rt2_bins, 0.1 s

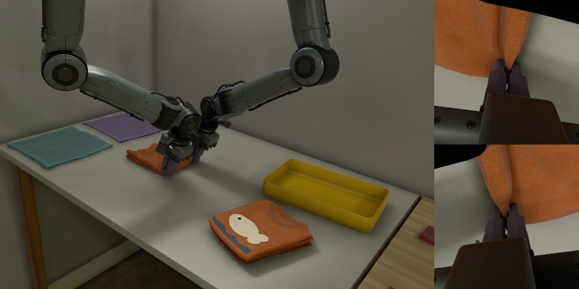R 256 -135 20, 32 13 -94, 88 34 34, 8. L 207 -16 18, 32 13 -94, -88 -33 -35, 8. Base. Camera -835 440 612, 78 -47 -40, -49 -87 6

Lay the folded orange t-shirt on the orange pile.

0 128 128 134 128 128 128 242 128 128 134 128 128 128 244 128 128 128
